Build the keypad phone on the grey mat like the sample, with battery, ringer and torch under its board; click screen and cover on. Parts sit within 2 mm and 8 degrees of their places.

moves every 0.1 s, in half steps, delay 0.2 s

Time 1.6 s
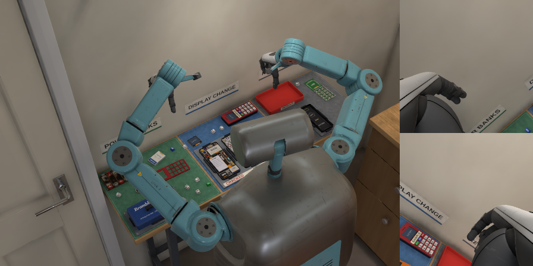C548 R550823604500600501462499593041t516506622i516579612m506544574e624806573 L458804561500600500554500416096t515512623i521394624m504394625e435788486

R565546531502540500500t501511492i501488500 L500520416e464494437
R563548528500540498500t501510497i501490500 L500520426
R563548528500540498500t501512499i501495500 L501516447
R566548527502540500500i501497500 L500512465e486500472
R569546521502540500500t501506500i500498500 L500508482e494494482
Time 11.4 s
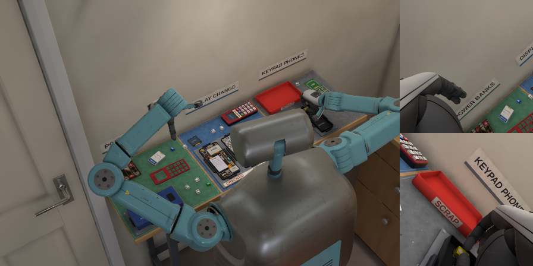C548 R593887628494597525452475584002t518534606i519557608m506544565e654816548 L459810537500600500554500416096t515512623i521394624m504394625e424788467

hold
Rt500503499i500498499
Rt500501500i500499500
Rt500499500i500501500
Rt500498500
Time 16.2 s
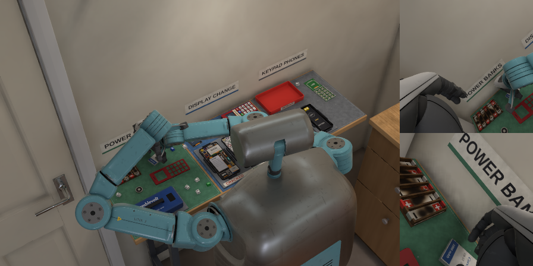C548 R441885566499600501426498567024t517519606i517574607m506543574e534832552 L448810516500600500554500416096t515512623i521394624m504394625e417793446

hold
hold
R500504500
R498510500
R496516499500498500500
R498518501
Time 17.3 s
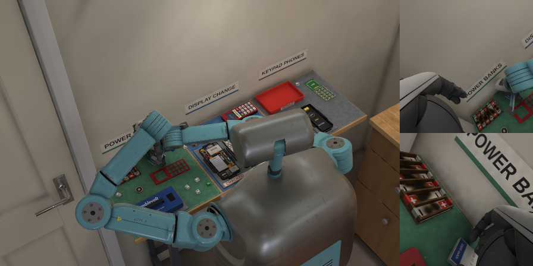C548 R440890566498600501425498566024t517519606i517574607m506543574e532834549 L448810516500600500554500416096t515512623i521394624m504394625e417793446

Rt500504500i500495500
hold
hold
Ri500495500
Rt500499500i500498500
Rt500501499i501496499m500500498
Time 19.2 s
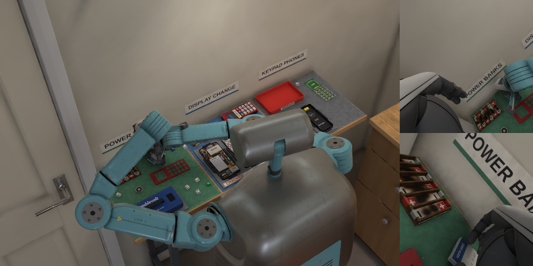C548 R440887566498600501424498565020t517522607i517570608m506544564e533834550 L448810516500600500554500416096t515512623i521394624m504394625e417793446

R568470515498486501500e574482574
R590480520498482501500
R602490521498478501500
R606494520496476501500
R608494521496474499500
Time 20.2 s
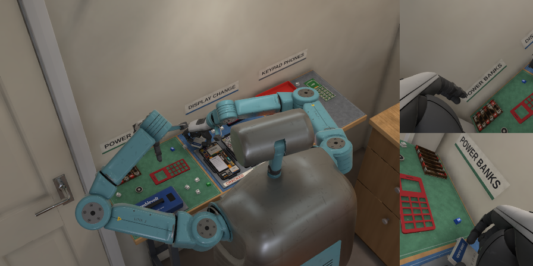C548 R485877576496600497407497536020t517522607i517570608m506544563e579830579 L448810516500600500554500416096t515512623i521394624m504394625e417793446

R610496523496476501500
R610496523496474501500
R608494523498474500500
R607496525496476499500
R608498523496476499500
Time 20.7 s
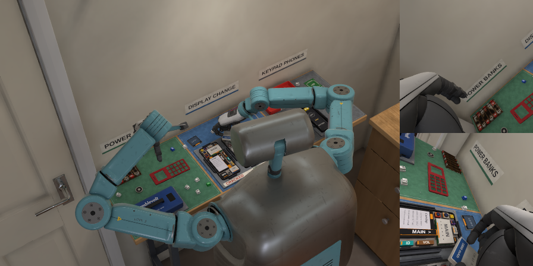C548 R513876583496600494401497515020t517522607i517570608m506544563e609828578 L448810516500600500554500416096t515512623i521394624m504394625e417793446

R609498525496476499500
R610498523496476499500
R607498525496476499500
R607500525498476500500
R608502523498476500500
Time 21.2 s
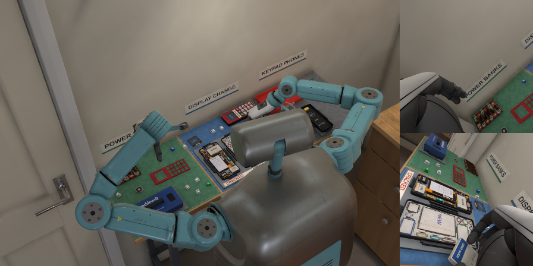C548 R542875589498600491400497493020t517522607i517570608m506544563e630825570 L448810516500600500554500416096t515512623i521394624m504394625e417793446

R608504523496474499500
R608504523496474499500
R606506522497476497500
R606506522499476498500
R607504525499476498500
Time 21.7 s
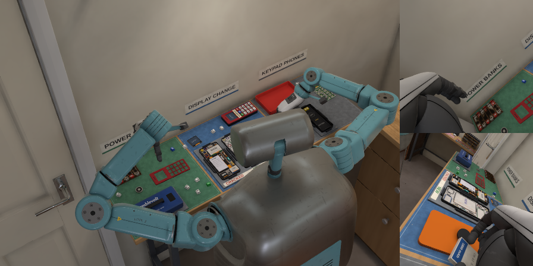C548 R571876596500599488404497471020t517522607i517570608m506544563e641822562 L448810516500600500554500416096t515512623i521394624m504394625e417793446

R608504523499476498500
R600508521497476497500e497494503
R588514520497478497500
R568516517499484498500
R547520510500490498500
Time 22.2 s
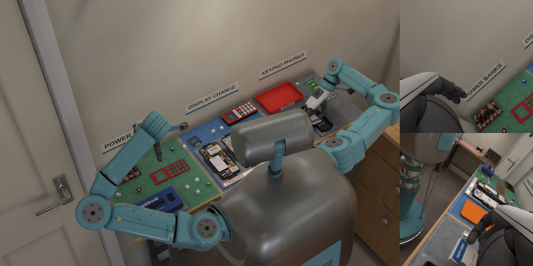C548 R598877602504599486412496452020t517522607i517570608m506544563e643821560 L448810516500600500554500416096t515512623i521394624m504394625e417793446

R528520505500494498500
R512516503
R501510502500498498500
hold
R498502500
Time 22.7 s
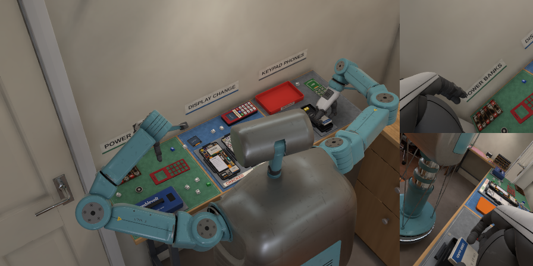C548 R607882604505599486416497446020t517522607i517570608m506544563e641822562 L448810516500600500554500416096t515512623i521394624m504394625e417793446

hold
R500500500
R500500500
R500504500502500500500
R500508498503500503500
R501512496503502505500
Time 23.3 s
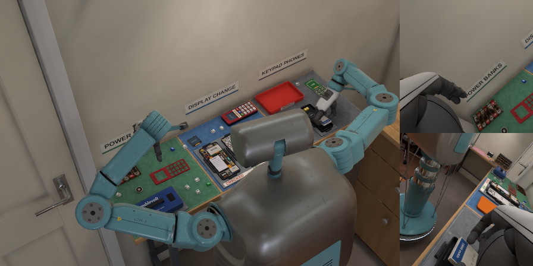C548 R607882604506599486416497445020t517522607i517570608m506544563e641822562 L448810516500600500554500416096t515512623i521394624m504394625e417793446

R501512496503502505500
R500512498i501492496
R498508500
R498506501
R499504504
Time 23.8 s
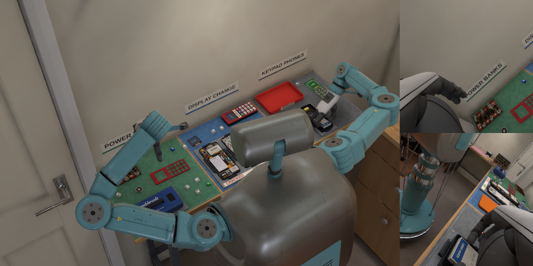C548 R607885604503599488416496446020t517522607i517570608m506544563e642822561 L448810516500600500554500416096t515512623i521394624m504394625e417793446

R499502504
hold
R498500501
hold
hold
R500500502t499504499i501494498
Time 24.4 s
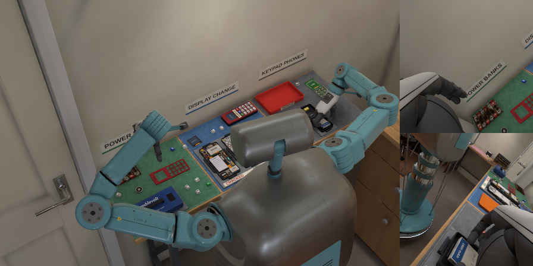C548 R607886604503599488416496446020t517522607i517570608m506544563e642823561 L448810516500600500554500416096t515512623i521394624m504394625e417793446

Rt500501500i500498500
Rt500499500i500501500
Rt500498500i500502500
Rt500498500i500504500m500499504
Rm500499507
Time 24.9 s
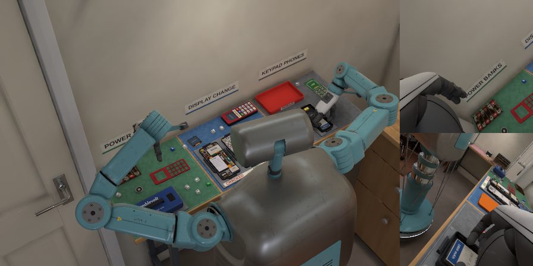C548 R606886605503599488416496446020t517522607i517569608m506544563e642823562 L448810516500600500554500416096t515512623i521394624m504394625e417793446

Rm500499509
hold
Rm500500504
hold
Rm500500502
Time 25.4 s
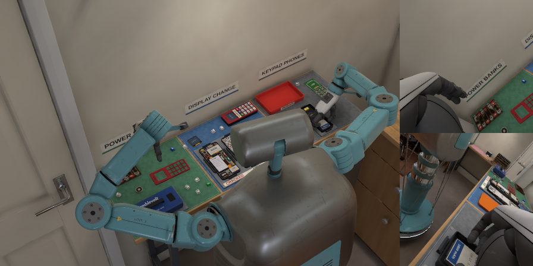C548 R606886605503599488416496446022t517521607i517573608m506543573e642823562 L448810516500600500554500416096t515512623i521394624m504394625e417793446

hold
R498496500 L500496500
R496490499 L496490501
R483484494500502500500 L481486501
R468480488500506500500t500503500i500497500 L465488500
R443476480498510500500t500502499i500498499 L449494491
R423476470498512500500t500505499i500496499m500500498 L437500478
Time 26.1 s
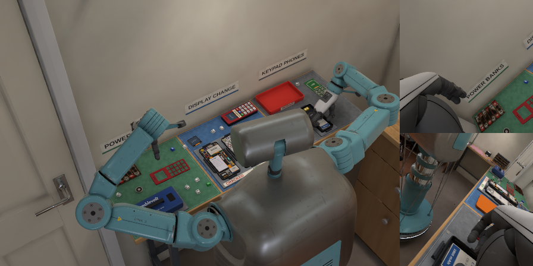C548 R604884604503599488415496447022t517521607i517573608m506543574e642822561 L446807516500600500554500416096t515512623i521394624m504394625e417793446

R406480464498516500500t500502500i500499500m500501500 L441508465e495522439
R397486460498518500500t499501500i500498500m500500499 L450512459
R393488459496518499500i500499501m500500501 L470510462
R392488461496518499500i500499500 L489508470
R392490461498518501500t500503499i500497499m500500499 L498506485
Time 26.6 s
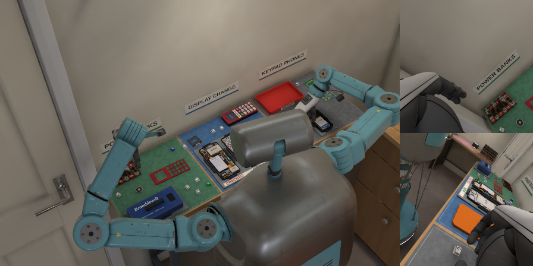C548 R582879595503599487409497459017t517524607i517569607m506544574e644821560 L432809508500600500554500416096t515512623i521394624m504394625e416798434

R395490459498518501500t501501500i500501500m500501500e476504521 L499502496
R393492459498518501500i500501500e469506525
R392492461498520501500m500500501e462508530
R392496461496520501500
R392496461498518500500
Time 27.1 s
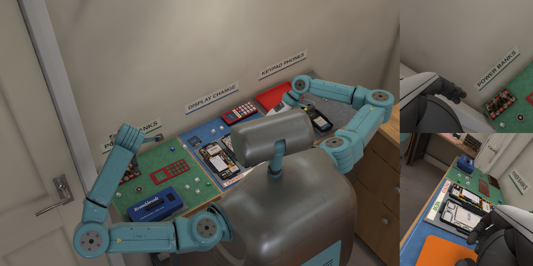C548 R553876583501599484403497474016t517525606i517569607m506544574e638822565 L431809505500600500554500416096t515512623i521394624m504394625e416800429

R393496459498518500500
R393496459498520501500
R395498459498520501500e423506534
R395500459498518501500
R393502459496518501500
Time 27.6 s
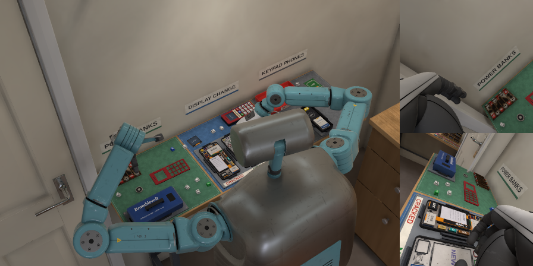C548 R525875572498598482400497491016t517525606i517569607m506544574e622826574 L431809505500600500554500416096t515512623i521394624m504394625e416800429

R392502461496520501500
R392504461498520500500
R394506461498518500500
R395506459498518501500
R395506459498520501500e395510492
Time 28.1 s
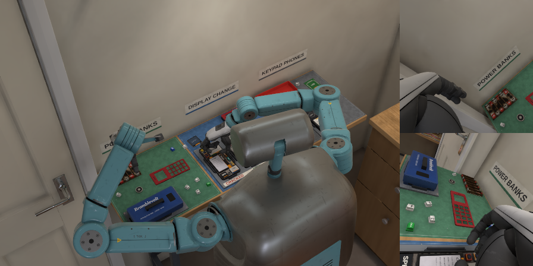C548 R496876560496598480400497508016t517525606i517569607m506544574e597829580 L431809505500600500554500416096t515512623i521394624m504394625e416800429

R392508461498520501500e393508484
R392510463500520502500e393510473
R394512461498520501500e396514464
R395514459498518501500e398512456
R394516461498518501500
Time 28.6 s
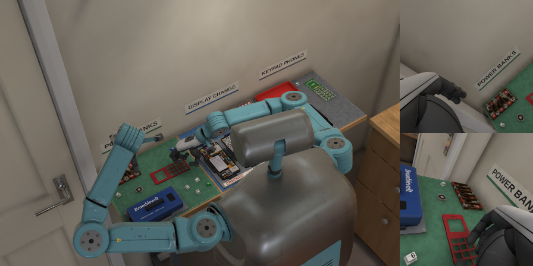C548 R468878549491597479403497524016t517525606i517569607m506544574e569832576 L431809505500600500554500416096t515512623i521394624m504394625e416800429

R394516463500520502500
R400518465500520502500
R405520466498518501500
R422522472498514501500
R443522480500510500500
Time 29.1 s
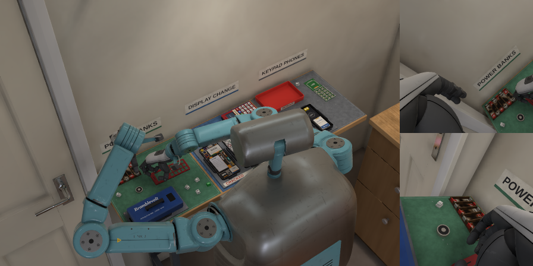C548 R441882537487597478408497540016t517525606i517569607m506544574e542835560 L431809505500600500554500416096t515512623i521394624m504394625e416800429

R467520490500506500500
R486514499
R496508501
R500504502
hold
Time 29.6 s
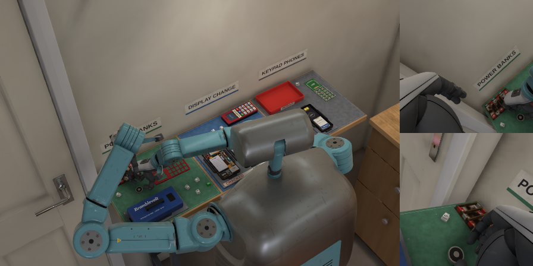C548 R430886533486597478411497545016t517525606i517569607m506544574e531836546 L431809505500600500554500416096t515512623i521394624m504394625e416800429

R501500502500502500500
hold
R500500500
hold
R497504497
R495508497
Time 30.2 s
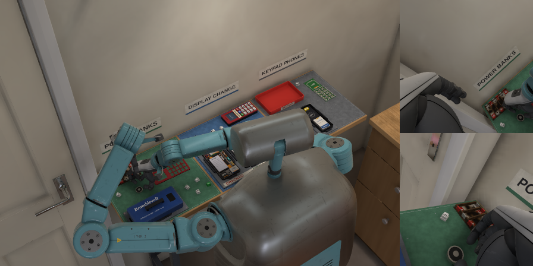C548 R430886533486597478411497546016t517525606i517569607m506544574e531836546 L431809505500600500554500416096t515512623i521394624m504394625e416800429

R493512494
R494516492501500502500
R495516495
R498514500500500500500
hold
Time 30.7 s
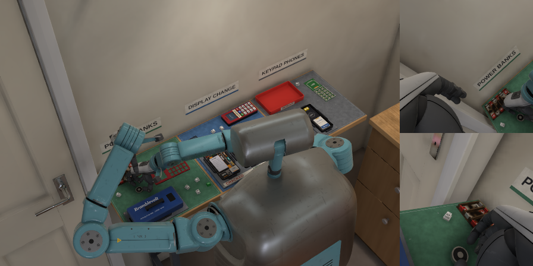C548 R429889532485597478411497546016t517525606i517569607m506544574e530837544 L431809505500600500554500416096t515512623i521394624m504394625e416800429

hold
hold
Rt500505500i500495500
hold
hold
Ri500495500
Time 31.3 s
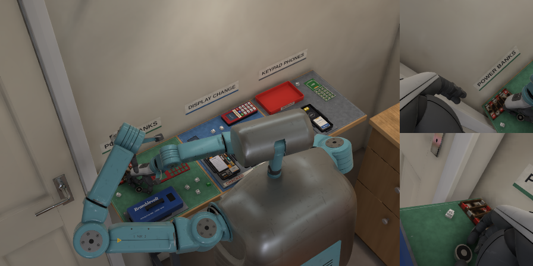C548 R428890532485597478411497546015t517526606i517568607m506544574e529838543 L431809505500600500554500416096t515512623i521394624m504394625e416800429

Rt500499499i500499499
Rt500500499i501498499m500500497
hold
Rt500503499i500497499m500500497
Rt500502500i500498500m500500497
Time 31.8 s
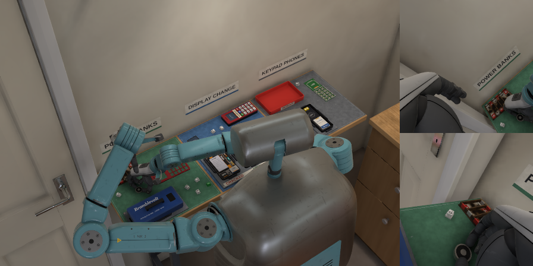C548 R428890532485597478411497546011t517528606i518564607m506543574e529838543 L431809505500600500554500416096t515512623i521394624m504394625e416800429

Rm500500497
hold
R500498500e499492504
R500494500
R509488504
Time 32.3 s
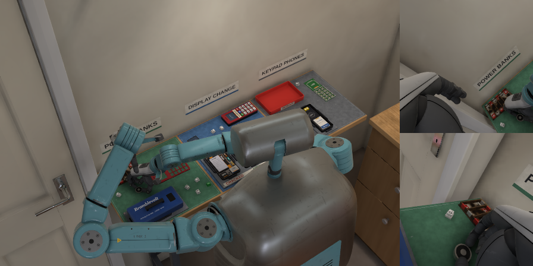C548 R428890532485597478411497546010t518529607i518564608m506544569e529838543 L431809505500600500554500416096t515512623i521394624m504394625e416800429

R524482512500502500500t500502499i500497499
R541476525500504500500
R561474538500506500500
R579476548500506500500
R592480554498508500500e584494577
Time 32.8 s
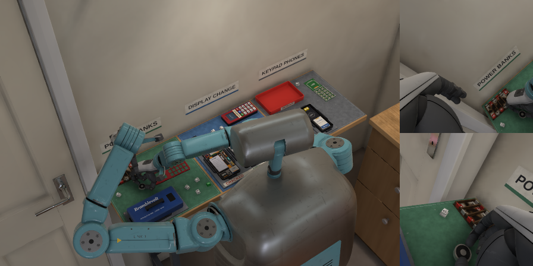C548 R433887535485597479412496547010t518529607i518564608m506544569e533836550 L431809505500600500554500416096t515512623i521394624m504394625e416800429

R599484558498508500500e592492570
R601486558499508498500e594494561
R599486558500508498500t500503499m500500499e597496551
R599488558500510498500i501496499e599494543
R599488558498510500500m500500498e600490537
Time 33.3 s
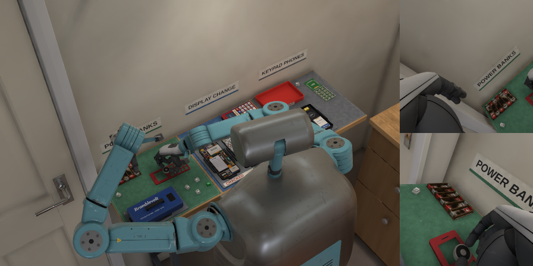C548 R456881549483596480416496554010t518529607i518564608m506544569e555836569 L431809505500600500554500416096t515512623i521394624m504394625e416800429

R601488558498508500500
R600490560499508498500
R601492558499508498500
R599494558500510500500e604484503
R599494558500510500500e604480497
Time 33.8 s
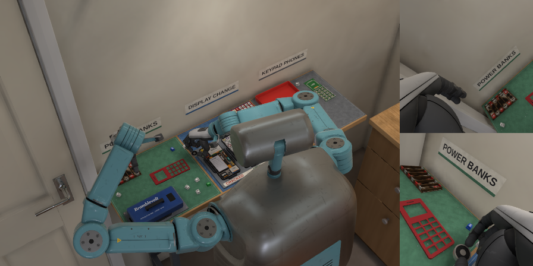C548 R482878565481596481420496560010t518529607i518564609m506544567e582834579 L431809505500600500554500416096t515512623i521394624m504394625e416800429

R599496558499508498500t500502499i500497498e601480490
R599496560500508498500m500500501e599480483
R599496558500510500500e597478477
R601498556500510500500
R602500554498508500500
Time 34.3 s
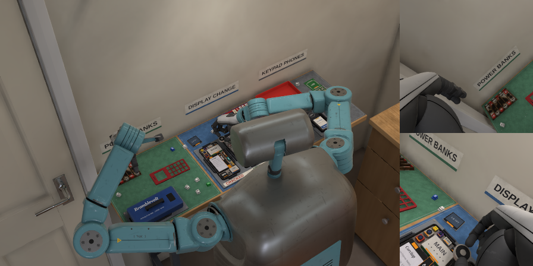C548 R508876581480596483426496567010t518528607i518564608m506544567e610829578 L431810505500600500554500416096t515512623i521394624m504394625e416800429

R603500550498508500500
R604502546500510498500
R607504543500510498500
R607504541500508500500
R608506539500508500500
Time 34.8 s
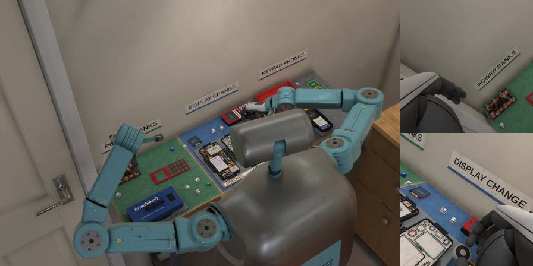C548 R535876596478596484432497573010t518528607i518564608m506544567e633824568 L431809505500600500554500416096t515512623i521394624m504394625e416800429

R608506537500510500500
R610508538498510500500
R610510538499510498500
R608510539500508498500
R604512538500508500500
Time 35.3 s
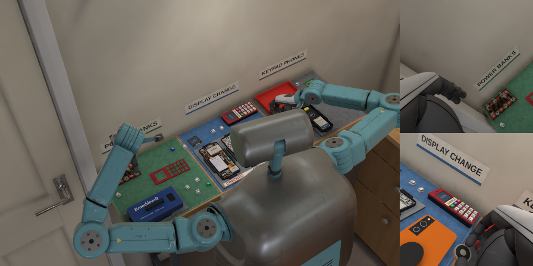C548 R563878607477596486438497579010t518528607i518564608m506544567e649818555 L431809505500600500554500416096t515512623i521394624m504394625e416800429

R602514536500508500500
R591516531500508500500
R572518526500506498500
R549518518500504498500
R527516509
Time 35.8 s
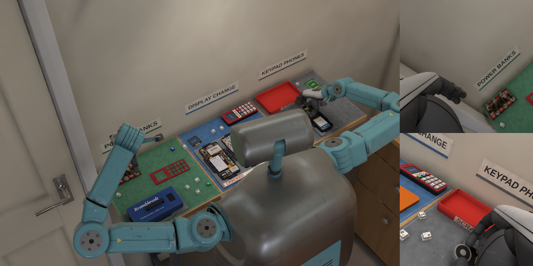C548 R590881617476596487445497583010t518528607i518564608m506544567e654814547 L431809505500600500554500416096t515512623i521394624m504394625e416800429

R512512503
hold
hold
hold
hold
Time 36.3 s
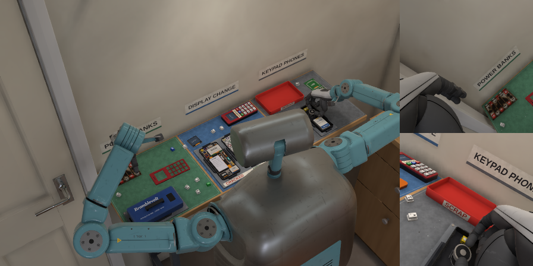C548 R597884620476596488446497584010t518528607i518564608m506544567e655815547 L431809505500600500554500416096t515512623i521394624m504394625e416800429

R500502500500500502500
R500506502
R500510502500500502500
R500512502499500504500
R502512500
R502510500
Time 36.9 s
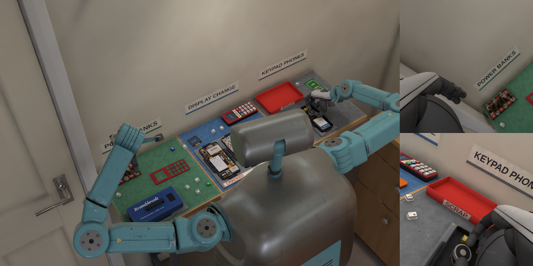C548 R597886620475596488446497584010t518528607i518564608m506544567e654815547 L431809505500600500554500416096t515512623i521394624m504394625e416800429

R500506500
R500504500
R500502500
hold
hold
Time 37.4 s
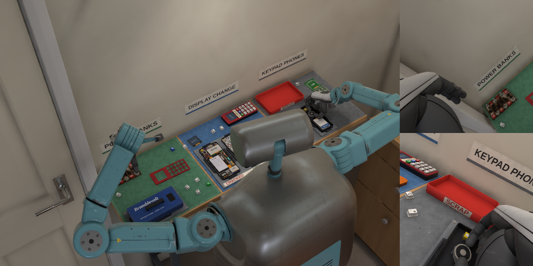C548 R597888620474596487446496584010t518528607i518564608m506544567e654815548 L431809505500600500554500416096t515512623i521394624m504394625e416800429

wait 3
Rt500501499i500498499
Rt500501500i500499500
Rt500499500i500501500
Rt500498500i500502500
Rt500497500i500503500
hold
hold
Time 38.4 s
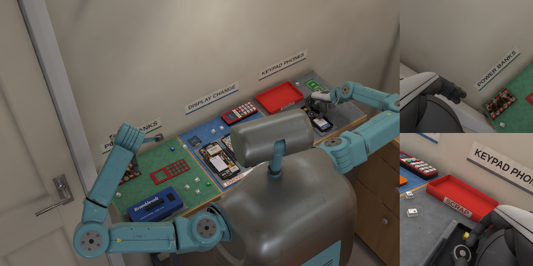C548 R597888620474596487446496584011t518528607i518565608m506544567e654815548 L431809505500600500554500416096t515512623i521394624m504394625e416800429

hold
hold
hold
Rt499499500
hold
hold
hold
hold
Rt500500501
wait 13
Rt499500500
hold
hold
hold
hold
hold
hold
Rt500500499
hold
R500500500
R500496500
R500490502500502500500
R502484507500508498500t500501501m500500503
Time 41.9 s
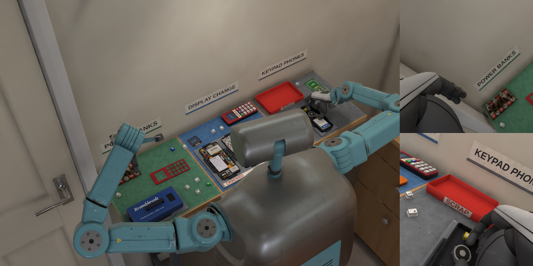C548 R597888620474596487446496584014t517526606i517567608m506544567e654815548 L431809505500600500554500416096t515512623i521394624m504394625e416800429

R505482512500514498500t500503500i500497499m500500507
R508484516501522496500t500501500i500498499m500500506
R509486521501528494500t500502499i500496499m500500501
R512490528502534492500t500499500i500499500m500500501
R513494532504538493500t500502499i500498499m500500499
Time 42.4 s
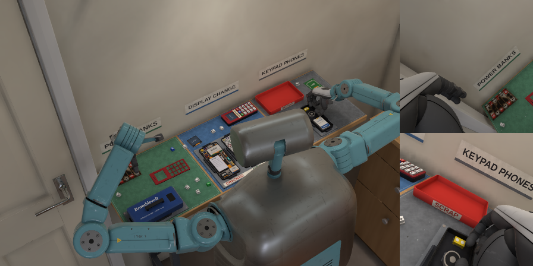C548 R599884623475596491457497590012t517528606i517565607m506543573e654814547 L431809505500600500554500416096t515512623i521394624m504394625e416800429

R513496532503540495500t500502500i500500501m500500502
R513498530501540494500t500501500i500499500m500500501
R513496532502540492500t500502500i500497500m500500498
R512496534500542492500t500500501i500501500m500500501
R512498534500542492500i500501500
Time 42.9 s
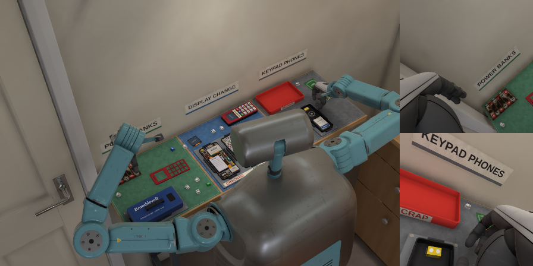C548 R602882632479598501490497599009t517529606i518564608m506543574e654815548 L431809505500600500554500416096t515512623i521394624m504394625e416800429

R512498534500540492500
R513500532500540492500
R513500532498540493500e470512536
R512500534498540493500e466508537
R512500534498538491500
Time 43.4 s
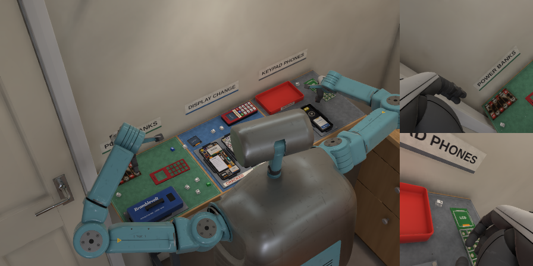C548 R605882641488599506527497596009t517530607i518564608m506543574e648819555 L431809505500600500554500416096t515512623i521394624m504394625e416800429

R513504532496538493500
R513504532496540493500
R512502534496540493500
R512502534496538493500
R512506534495538495500
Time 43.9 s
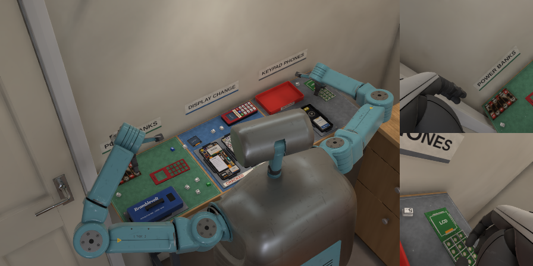C548 R609883650496600506559498581009t517530607i518564608m506543574e638822565 L431809505500600500554500416096t515512623i521394624m504394625e416800429

R511510530497534495500
R508512525497528495500
R506514516497520497500
R504514509499510498500
R503510505500504498500
